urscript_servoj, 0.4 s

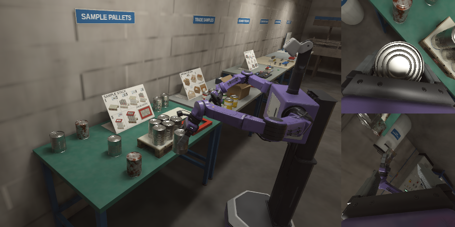R joints 102 59 76 118 -50 -24 -80, 506 -33 283, 31 85 -42, -68 -10 -72, 94. L joints 107 54 73 87 -76 -80 -112, 654 331 235, 45 8 -89, 17 -98 0, 89. Torso joints 725. Base. Camera 562 1333 847, 14 -90 -42, -98 -18 6
servoj([1.7722, 1.0300, 1.3211, 2.0669, -0.8765, -0.4244, -1.3992]) # right
rq_move(0) # right
servoj([1.8703, 0.9391, 1.2768, 1.5130, -1.3281, -1.3919, -1.9542]) # left
rq_move(12) # left
set_torso([0.725])
set_base([0.000, 0.000, 0.0000])

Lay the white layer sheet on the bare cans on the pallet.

servoj([1.5642, 1.2191, 1.3924, 2.0148, -0.5743, 0.0976, -0.7826]) # right
servoj([1.8747, 0.9420, 1.2776, 1.5192, -1.3275, -1.3967, -1.9496]) # left
rq_move(40) # left
